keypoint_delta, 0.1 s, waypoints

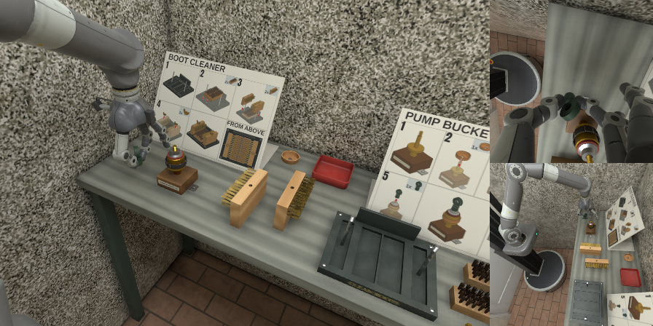R -262 497 668, 0 100 0, 32 0 95, 14, tips 0 -23 174, 30 95 176, 0 15 177, -30 95 176. Base. Camera 586, 3 60 80, 100 -6 0

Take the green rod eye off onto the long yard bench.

R497535500507501514496501487t500520492i500500500m500464481r500500500 B500500500
